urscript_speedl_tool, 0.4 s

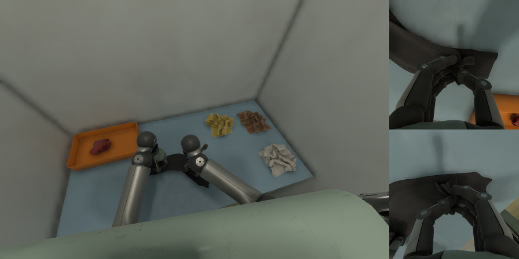R 7 718 259, 10 99 -7, 78 -12 -61, 1, tips 0 -6 143, 23 4 145, 0 12 147, -23 4 144. L -188 719 292, 1 100 0, -95 1 -32, 0, tips 0 5 143, 23 -3 144, 0 -12 147, -23 -3 145. Base. Head -9 54. Camera 1565, 0 81 58, 100 0 0

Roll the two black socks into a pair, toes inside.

speedl(in_tool([0.000, -0.032, 0.039, 0.28, 0.01, 0.00]), a=5) # right
rq_move(254) # right
set_thumb([0.000, 0.000, 0.000]) # right
set_index([0.000, 0.000, 0.000]) # right
set_middle([0.000, 0.000, 0.000]) # right
set_ring([0.000, 0.000, 0.000]) # right
speedl(in_tool([-0.022, 0.016, 0.041, 0.00, 0.00, 0.00]), a=5) # left
rq_move(255) # left
set_thumb([0.000, 0.000, 0.000]) # left
set_index([0.000, 0.000, 0.000]) # left
set_middle([0.000, 0.000, 0.000]) # left
set_ring([0.000, 0.000, 0.000]) # left
set_base([0.000, 0.000, 0.000])
set_head([0.00, 0.00])
